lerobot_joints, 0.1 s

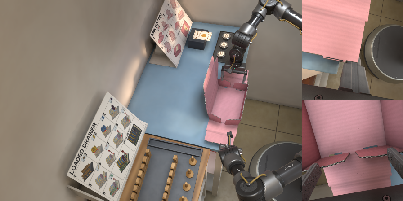R joints 104 33 -116 110 -58 7 -104, 500 -193 926, 1 18 -98, 100 -1 1, 109. L joints 92 50 -123 116 -32 4 -120, 436 202 858, 0 -54 -84, -100 2 -1, 0. Torso joints 736. Base. Camera 440 916 2382, 27 -49 -83, -94 -30 -13
{"right_j1.pos": 103.9, "right_j2.pos": 32.8, "right_j3.pos": -116.2, "right_j4.pos": 109.6, "right_j5.pos": -58.4, "right_j6.pos": 7.1, "right_j7.pos": -103.6, "right_grip.pos": 99, "left_j1.pos": 92.5, "left_j2.pos": 49.6, "left_j3.pos": -122.9, "left_j4.pos": 116.3, "left_j5.pos": -32.0, "left_j6.pos": 4.1, "left_j7.pos": -119.8, "left_grip.pos": 0, "t1.pos": 735.5, "forward.pos": 0.0, "left.pos": 0.0, "turn_left.pos": 0.0}

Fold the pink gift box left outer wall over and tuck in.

{"right_j1.pos": 102.9, "right_j2.pos": 32.5, "right_j3.pos": -117.0, "right_j4.pos": 109.1, "right_j5.pos": -57.8, "right_j6.pos": 6.4, "right_j7.pos": -103.9, "right_grip.pos": 100, "left_j1.pos": 96.0, "left_j2.pos": 50.8, "left_j3.pos": -120.8, "left_j4.pos": 119.3, "left_j5.pos": -30.5, "left_j6.pos": 8.3, "left_j7.pos": -115.7, "left_grip.pos": 0, "t1.pos": 736.4, "forward.pos": 0.0, "left.pos": 0.0, "turn_left.pos": 0.0}
